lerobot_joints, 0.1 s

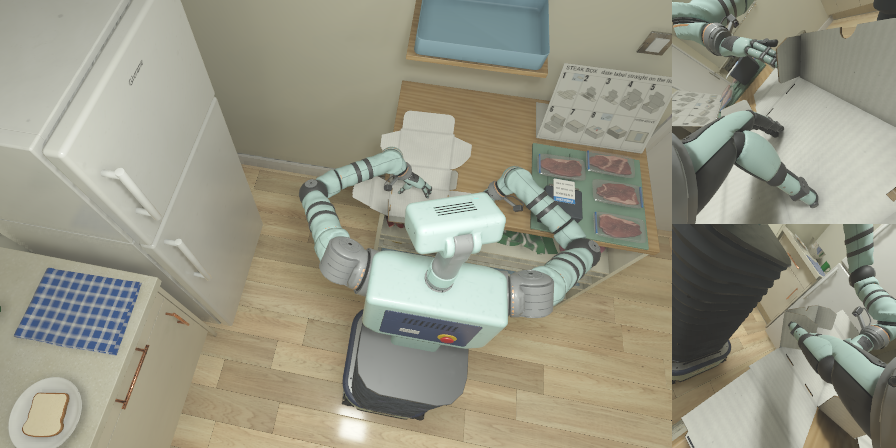R joints 48 52 -44 100 127 -93 -36, 417 -154 918, 0 0 -100, -32 95 0, 24, tips 46 88 62, 23 119 83, 3 129 85. L joints 60 41 -59 90 109 -67 -22, 474 51 893, 1 -2 -100, -3 100 -2, 81, tips 13 10 103, 18 -89 104, 4 -90 105. Torso joints 280. Base. Camera -345 170 2250, 43 9 -90, 18 -98 -1
{"right_j1.pos": 47.7, "right_j2.pos": 52.3, "right_j3.pos": -43.5, "right_j4.pos": 100.2, "right_j5.pos": 126.8, "right_j6.pos": -92.7, "right_j7.pos": -35.6, "right_grip.pos": 30, "right_thumb_x.pos": 46.2, "right_thumb_y.pos": 87.7, "right_thumb_z.pos": 62.2, "right_index_x.pos": 22.6, "right_index_y.pos": 119.4, "right_index_z.pos": 83.0, "right_middle_x.pos": 3.4, "right_middle_y.pos": 129.1, "right_middle_z.pos": 85.0, "left_j1.pos": 59.7, "left_j2.pos": 41.4, "left_j3.pos": -59.2, "left_j4.pos": 90.0, "left_j5.pos": 108.5, "left_j6.pos": -66.6, "left_j7.pos": -21.6, "left_grip.pos": 100, "left_thumb_x.pos": 12.5, "left_thumb_y.pos": 10.4, "left_thumb_z.pos": 103.3, "left_index_x.pos": 17.7, "left_index_y.pos": -89.2, "left_index_z.pos": 104.1, "left_middle_x.pos": 3.5, "left_middle_y.pos": -90.2, "left_middle_z.pos": 105.1, "t1.pos": 279.9, "forward.pos": 0.0, "left.pos": 0.0, "turn_left.pos": 0.0}

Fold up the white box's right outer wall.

{"right_j1.pos": 42.6, "right_j2.pos": 58.1, "right_j3.pos": -40.2, "right_j4.pos": 104.9, "right_j5.pos": 124.8, "right_j6.pos": -87.9, "right_j7.pos": -33.4, "right_grip.pos": 28, "right_thumb_x.pos": 46.2, "right_thumb_y.pos": 88.0, "right_thumb_z.pos": 62.3, "right_index_x.pos": 22.5, "right_index_y.pos": 119.0, "right_index_z.pos": 82.5, "right_middle_x.pos": 4.3, "right_middle_y.pos": 129.0, "right_middle_z.pos": 85.6, "left_j1.pos": 60.0, "left_j2.pos": 40.8, "left_j3.pos": -60.0, "left_j4.pos": 89.0, "left_j5.pos": 108.1, "left_j6.pos": -67.1, "left_j7.pos": -21.1, "left_grip.pos": 100, "left_thumb_x.pos": 12.0, "left_thumb_y.pos": 10.5, "left_thumb_z.pos": 103.3, "left_index_x.pos": 18.2, "left_index_y.pos": -89.7, "left_index_z.pos": 103.8, "left_middle_x.pos": 3.2, "left_middle_y.pos": -90.4, "left_middle_z.pos": 106.3, "t1.pos": 279.6, "forward.pos": -0.1, "left.pos": -0.1, "turn_left.pos": 0.0}
